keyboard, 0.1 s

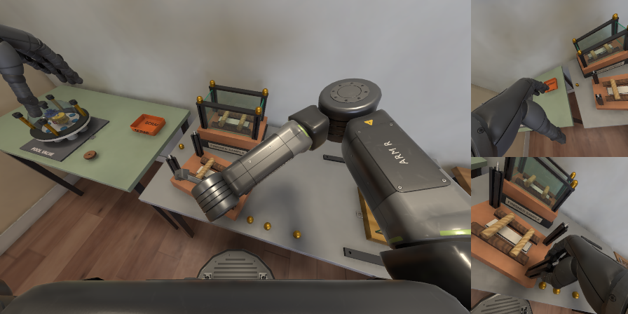R -9 482 238, -3 100 2, 45 -1 90, 24, tips 14 25 125, 20 64 126, 4 63 125, -12 57 122, -28 59 110. L -357 177 302, 0 100 0, 0 0 -100, 96, tips 15 12 123, 21 -106 124, 4 -106 125, -13 -107 122, -28 -104 102. Base. Head 0 51. Camera 649, 0 79 62, 100 0 0

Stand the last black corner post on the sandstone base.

R> r1 z3 thumb 0 -1 0 index 0 1 0 ring 0 2 0 little 0 2 0
